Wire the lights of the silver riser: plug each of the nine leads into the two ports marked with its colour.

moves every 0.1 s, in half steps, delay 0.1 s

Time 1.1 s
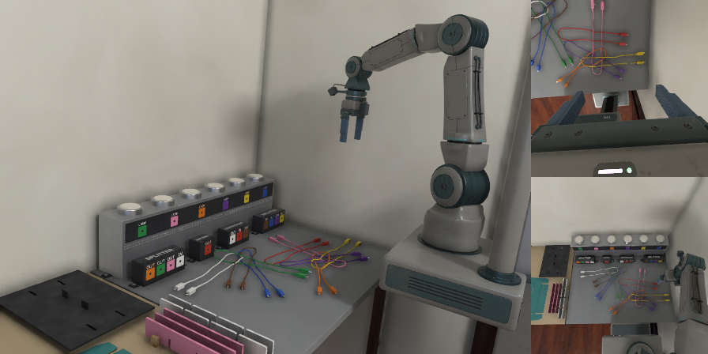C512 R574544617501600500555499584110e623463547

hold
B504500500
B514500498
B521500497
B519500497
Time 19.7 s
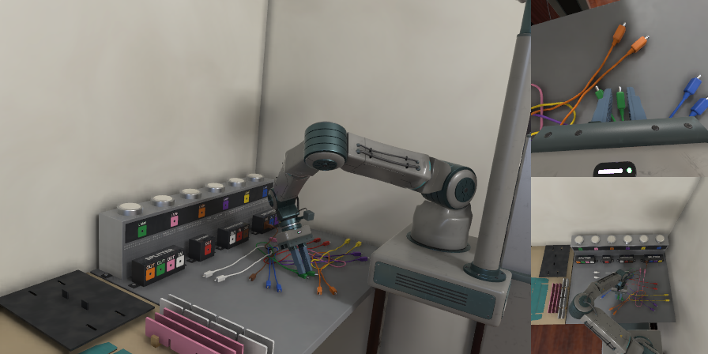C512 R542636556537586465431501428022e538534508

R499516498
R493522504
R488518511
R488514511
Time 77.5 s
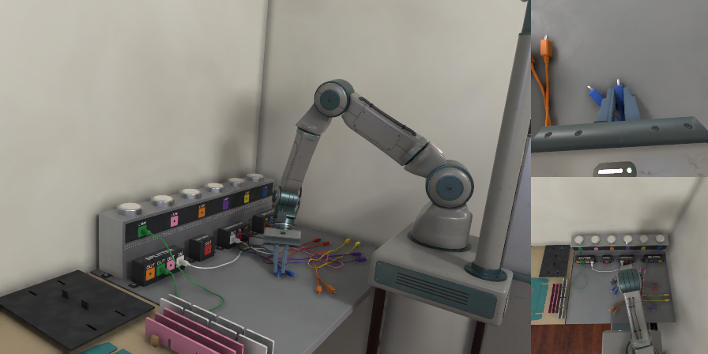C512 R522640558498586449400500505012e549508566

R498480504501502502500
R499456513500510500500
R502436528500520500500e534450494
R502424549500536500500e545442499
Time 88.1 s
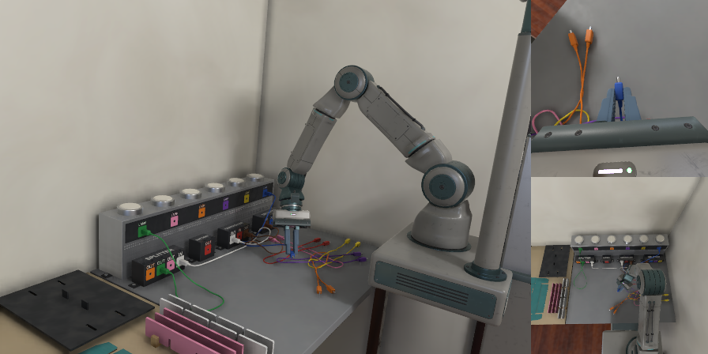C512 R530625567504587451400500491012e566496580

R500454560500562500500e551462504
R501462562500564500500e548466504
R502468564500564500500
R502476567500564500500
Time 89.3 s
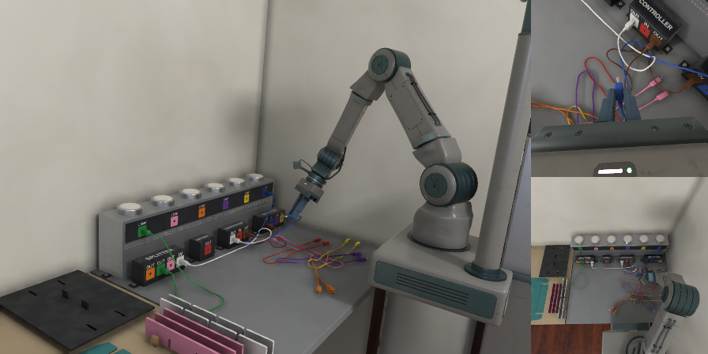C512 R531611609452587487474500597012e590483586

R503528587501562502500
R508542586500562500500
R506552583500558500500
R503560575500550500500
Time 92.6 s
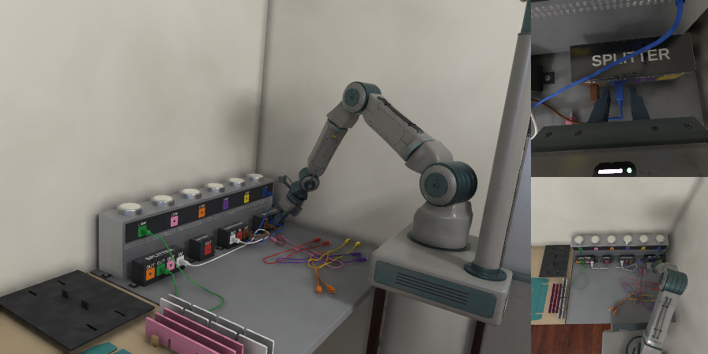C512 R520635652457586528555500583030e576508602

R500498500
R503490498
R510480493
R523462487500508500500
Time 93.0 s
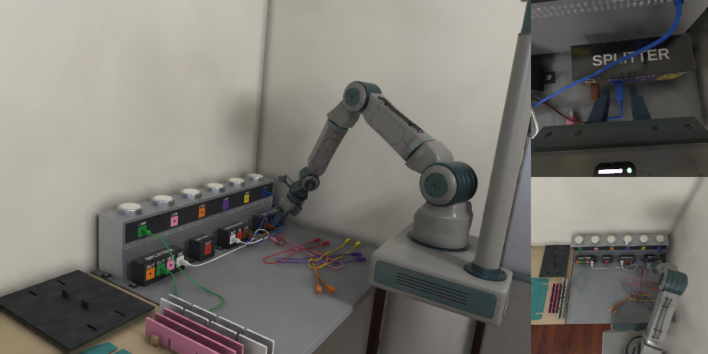C512 R520634652457586528555500583030e577507602

R533450480500518500500
R540446473499534498500
R544452473499550498500
R538460477500560500500
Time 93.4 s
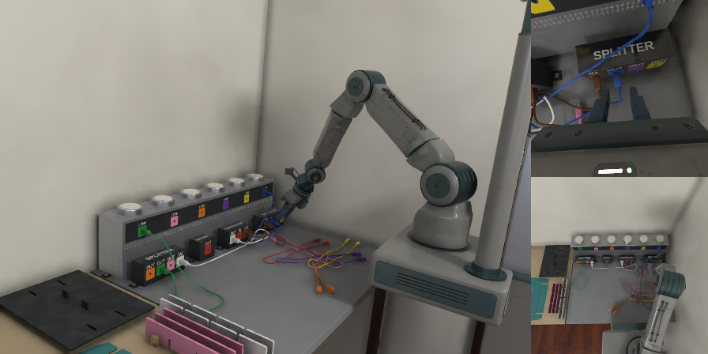C512 R527624648462586533566500575030e575498592

R531470481500564500500e441486398
R531482481497564499500e444498407
R535490481497566499500
R539496479499566498500
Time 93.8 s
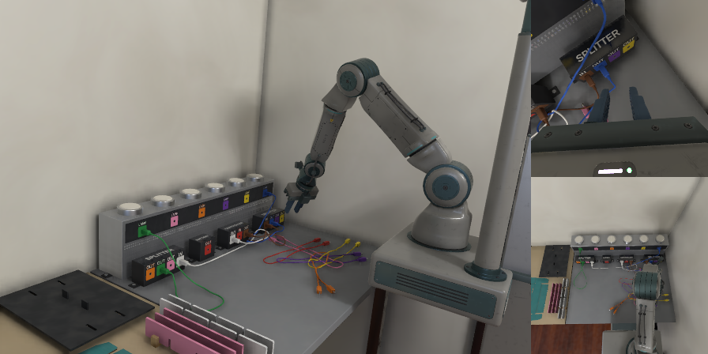C512 R534618644479586546592501540030e564493571

R540500478500566500500
R540506478500564500500e484506477
R539510476499564498500e498502501
R541516479499566498500e503504519
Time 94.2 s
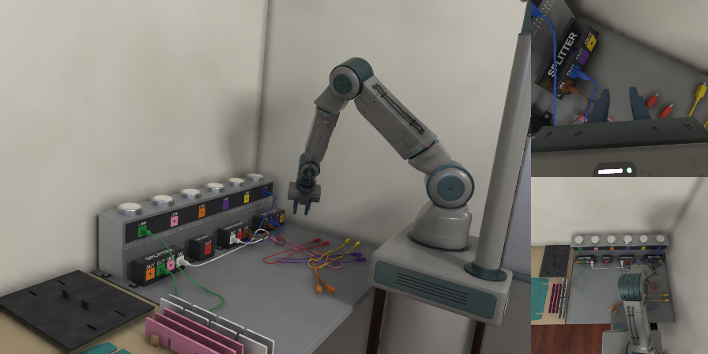C512 R543617639503587550600501493030e558494562

R542524476497566499500e505510533
R539532476498562501500e502516539
R535536481500556500500e500520543
R527530487500542500500e504518541
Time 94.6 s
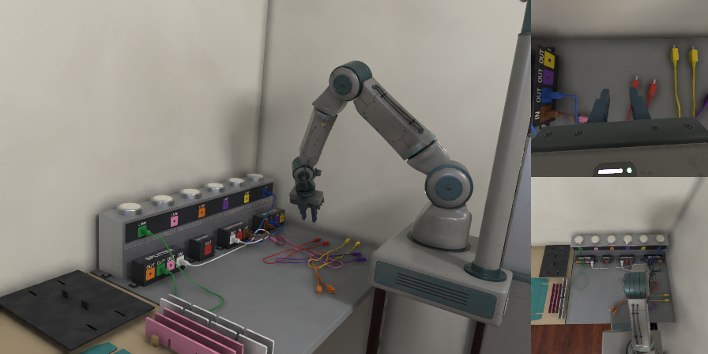C512 R551622634525587543586500449030e559496568

R518522490498528501500e505512533
R508512494498514501500e505506518
Re502502506
hold
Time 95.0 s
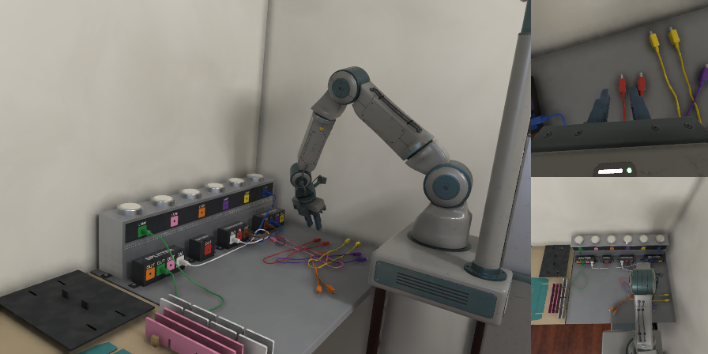C512 R555627632534587536572500431030e560499574

hold
R506512501
R511524505
R516542509
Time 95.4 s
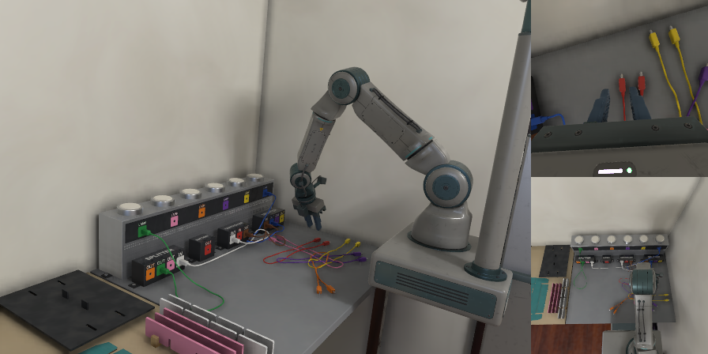C512 R555627632534587536572500431030e559500574

R517550510500502500500
R513550508
R506538506
R504524502
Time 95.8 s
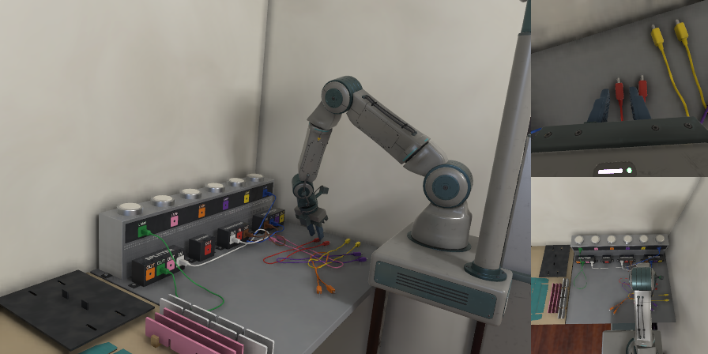C512 R559637634535587535571500430030e556507578

R503514501500500500470
R500506500
hold
hold
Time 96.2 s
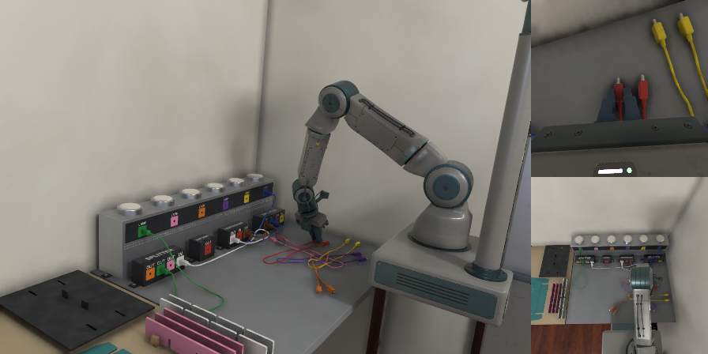C512 R559640634535587535571500430012e554510579

R499502503
R498494501
R497480499500496500500
R489456491500490500500
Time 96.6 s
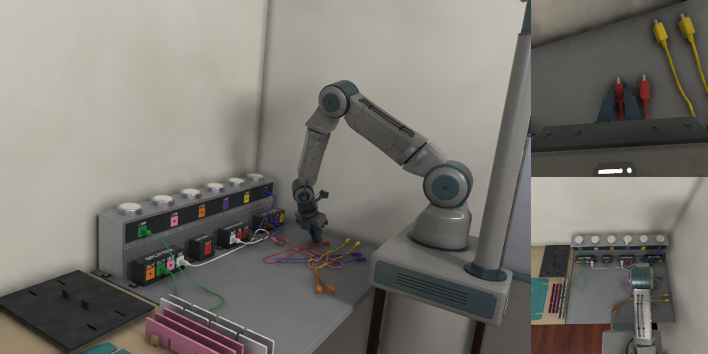C512 R559639634535587535571500430012e555509579

R477434480500480500500e518446459
R459424465502466499500e519436439
R445422450502454499500e525432430
R432428439500446500500e527438429
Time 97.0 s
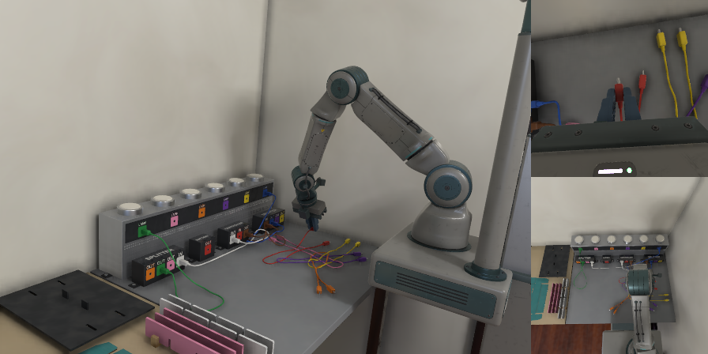C512 R553626629528587542583500445012e558499571

R426438434500440500500e529446432
R419452430500436500500e523458438
R415464427500436500500
R412476424500436500500
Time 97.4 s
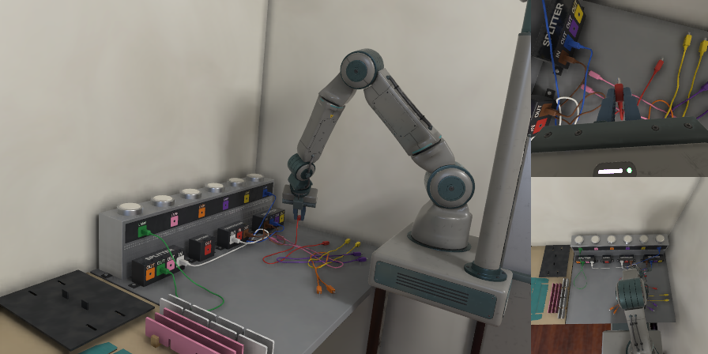C512 R536614615507587549599500486012e564487556

R410486421500436500500
R407494420500438500500
R409502419500442500500e486506454
R412512420500444500500e478516450
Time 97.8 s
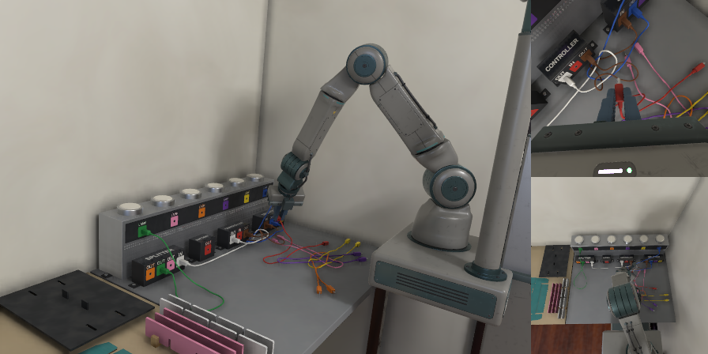C512 R517611598485587547595500531012e565484547

R413520418501446502500e472524449
R420532421501450502500e466530458
R426542422500456500500e464534479
R430552429499462498500e462540509
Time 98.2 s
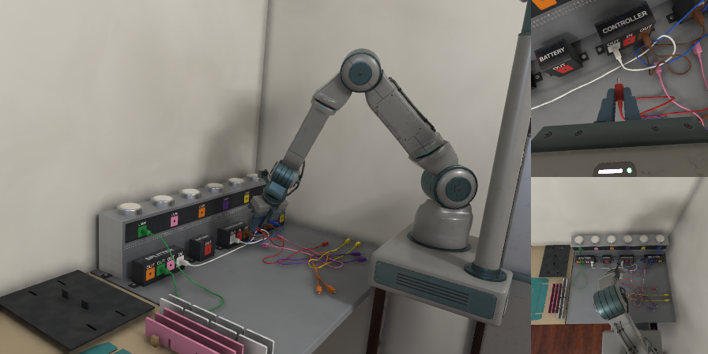C512 R500617582468586539576499565012e559489538

R432556442498466501500e461544529
R438558458498472501500e459550532
R444556468499478503500e461550529
R459542479501486502500e472542519
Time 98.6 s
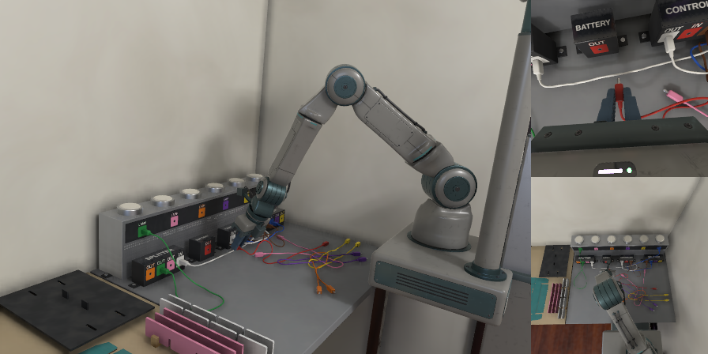C512 R486629570460587530560500580012e551499540

R474526486500490500500
R487512495
hold
hold
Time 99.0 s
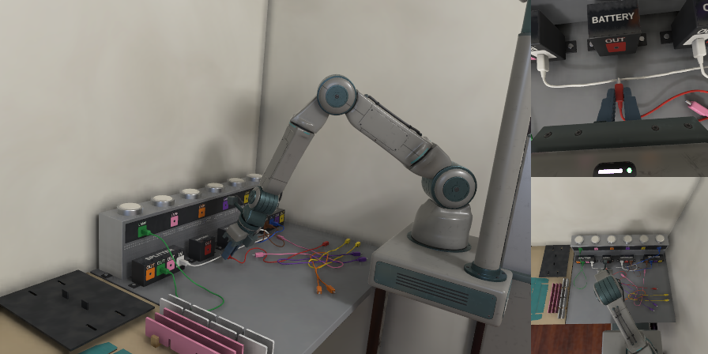C512 R481634567458587527555500584012e546505542

hold
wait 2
R494490506
R485482513
R469486521
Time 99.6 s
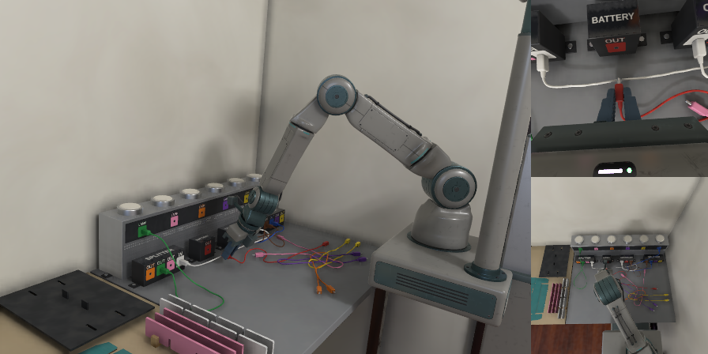C512 R480633568458587527555500584012e546505542

R457496526
R462506523
R474510515501500502500
R483510511
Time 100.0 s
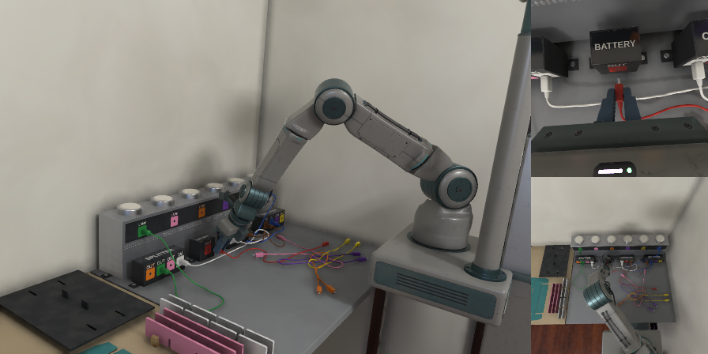C512 R473632573459587527555500584012e543510530

R486506512
R485502510
R482500510
R479498512
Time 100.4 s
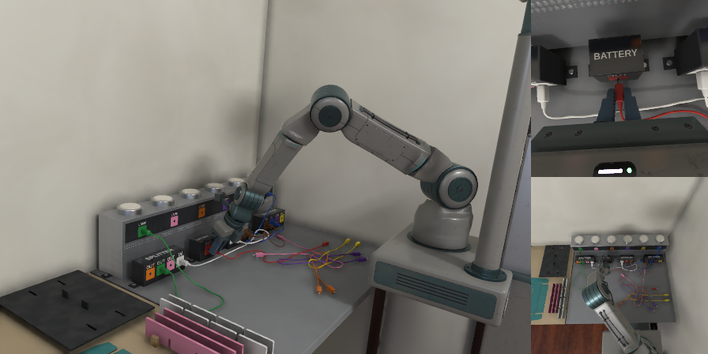C512 R470634575458587527555500584012e541514529

R479498512
R479498512
hold
R487498509
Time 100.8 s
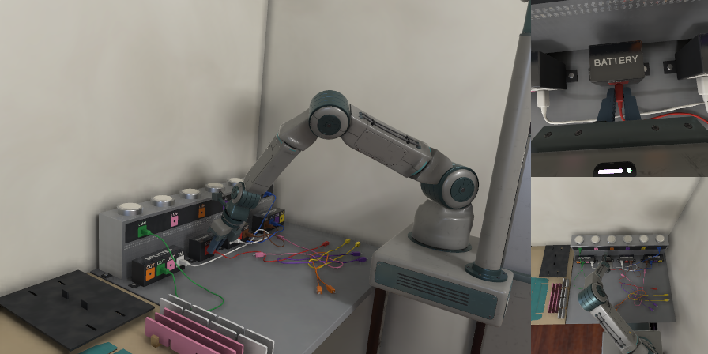C512 R469634576460587527555500584012e540517525

hold
hold
hold
hold
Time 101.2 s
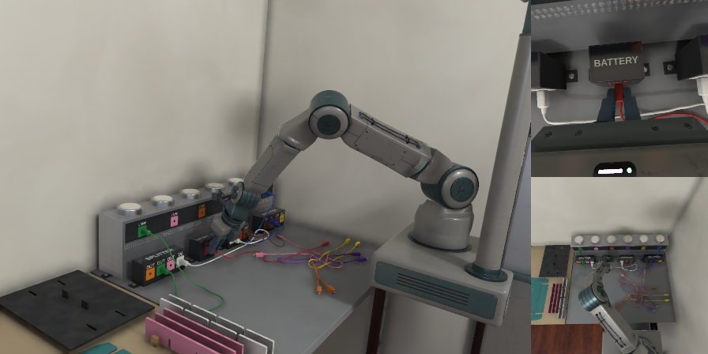C512 R469634576459587527555500584012e540517525

R493498504
R502498499
R503498498
R503498498501500502518
R502498499500502500500
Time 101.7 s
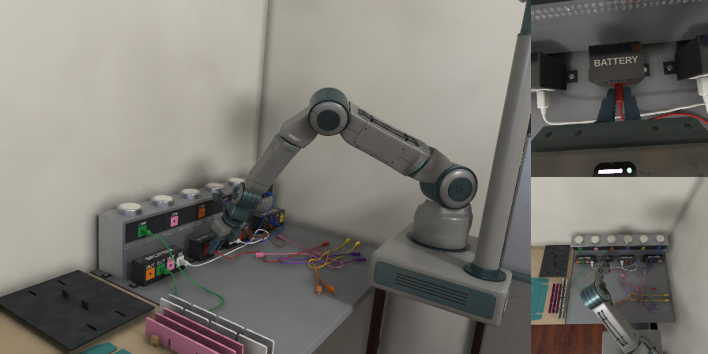C512 R469634576458587528555500584012e541515528

hold
R502498499500500500500
hold
hold
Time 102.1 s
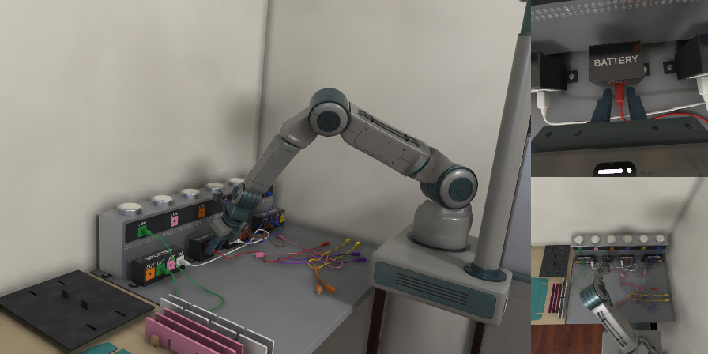C512 R469634576458587528555500583030e541516528

R502498499
R505490497
R512480497
R530466494500506500500
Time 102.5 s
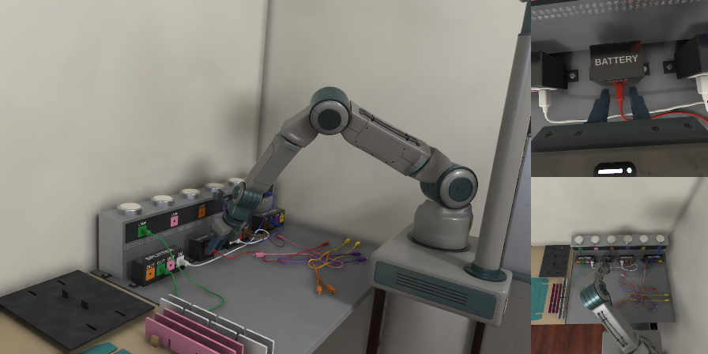C512 R469633575458586528555500583030e541515527

R550454495500512500500
R576450502500524500500
R598456516500534500500
R605466533499544498500e530482427
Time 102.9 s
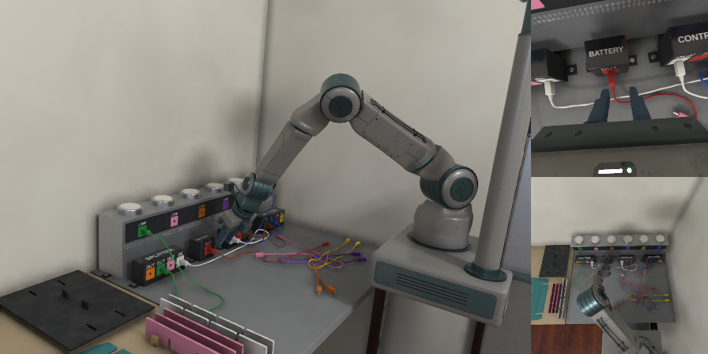C512 R479624575461586531562500578030e547505523

R605472552499552498500e517512411
R601478567500558500500e504536413
R598482576500562500500
R597490582500562500500
